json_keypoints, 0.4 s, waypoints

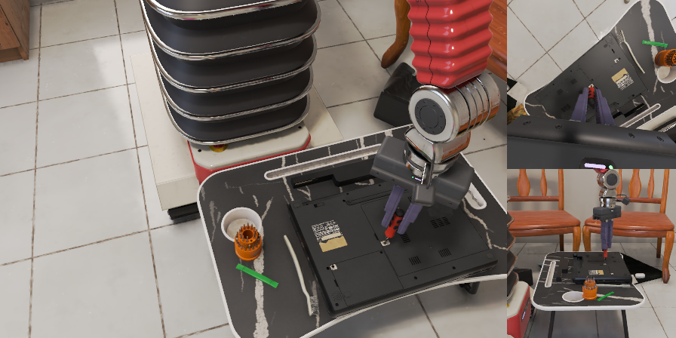R 627 145 378, 0 0 -100, -72 -69 0, 16. Camera 922 -190 1023, -58 17 -79, 29 96 -1
{"arm": {"points": [627.1, 145.4, 497.6, 640.6, 157.6, 377.6, 614.2, 132.5, 377.6]}}

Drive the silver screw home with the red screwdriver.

{"arm": {"points": [622.3, 143.2, 493.3, 636.3, 143.0, 373.4, 609.6, 144.5, 373.2]}}
